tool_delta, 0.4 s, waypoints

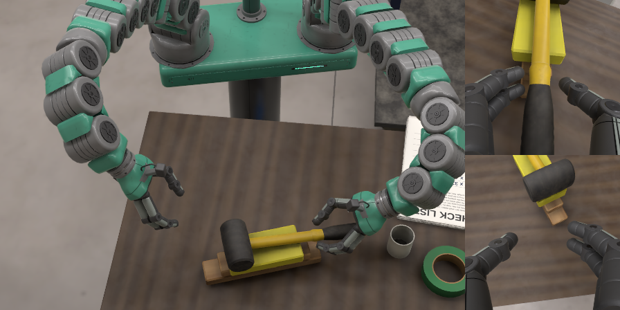R -169 1307 801, 56 82 -12, -22 0 -98, 60, tips 0 -39 145, 12 38 146, -12 38 146. L 144 1417 796, -80 60 -7, -17 -11 98, 41, tips 0 29 145, 12 -30 146, -12 -29 146. Camera 1499, -3 82 58, 100 4 0

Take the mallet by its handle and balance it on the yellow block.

R500500500500500500501t500500499i500500500m500500500 L511502491500500500506t500504500i500498500m500498500
